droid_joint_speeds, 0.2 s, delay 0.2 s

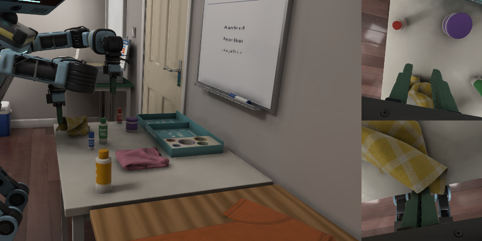R joints 110 19 -97 132 75 -88 108, 299 -35 849, 5 2 -100, 10 -99 -1, 2. L joints 127 22 -95 92 -82 88 -105, 522 72 956, 1 -1 -100, 10 -99 1, 29. Torso joints 392. Base. Camera 390 -1451 1248, 28 92 -26, 96 -27 7

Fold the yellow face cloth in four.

[0.11, 0.00, 0.15, 0.06, 0.20, -0.09, 0.02, 1.00, 0.00, 0.00, 0.00, 0.00, 0.00, 0.00, 0.00, 0.74, 0.000, 0.000, 0.000, 0.00]
